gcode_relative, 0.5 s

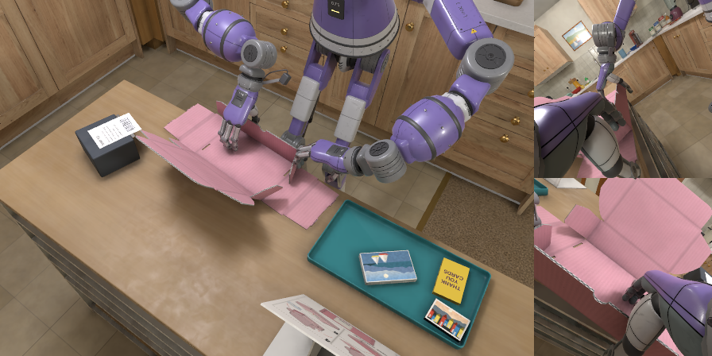R 451 -31 20, -8 1 -100, 100 -5 -8, 81, tips 15 -1 124, 19 94 125, 3 96 124, -12 95 122. L 456 196 38, -1 -31 -95, 3 95 -31, 62, tips 15 -8 125, 21 -86 125, 4 -85 125, -12 -85 122. Base. Camera 1086 476 864, -51 -35 -79, -56 83 0

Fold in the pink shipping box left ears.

T1 G91 G1 X0.0 Y0.0 Z0.0 A0.0 B0.0 C0.0 S84.7
T1 M100 (index) 0.9 1.0 0.1
T1 M100 (middle) 1.0 0.4 1.0
T2 G91 G1 X1.7 Y-55.8 Z2.5 A-0.2 B0.1 C-0.1 S64.7
T2 M100 (middle) -0.8 -3.7 -0.1
